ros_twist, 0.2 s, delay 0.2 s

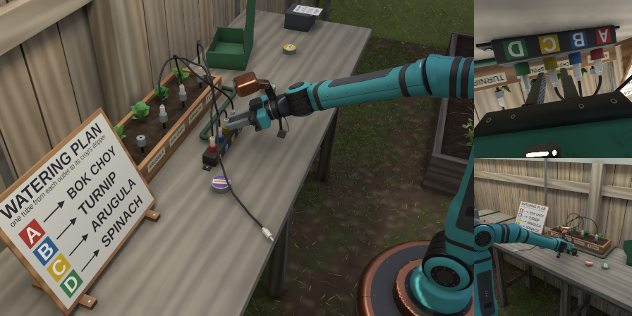R 770 45 922, 83 38 -41, -41 91 0, 28. Camera 187 1104 1778, 36 -68 -64, -88 -47 0

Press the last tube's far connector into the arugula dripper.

twist: {linear: {x: -0.095, y: 0.010, z: 0.041}, angular: {x: 0.07, y: 0.50, z: -0.24}}
gripper: {position: 0.028}
